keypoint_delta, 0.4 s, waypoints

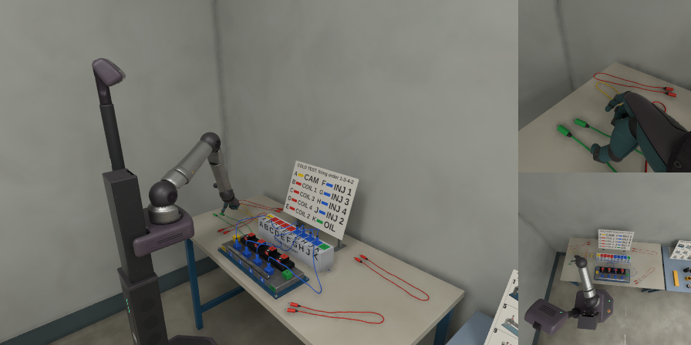R -231 843 1788, -39 87 30, 60 0 80, 46, tips 14 5 122, 15 89 123, 7 43 74, -10 40 66, -21 39 59. Base. Camera 903, -1 32 95, 100 4 0

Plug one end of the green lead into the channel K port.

R485522514503498514504499501t500500500i500500499m500500500r500500500l501501499
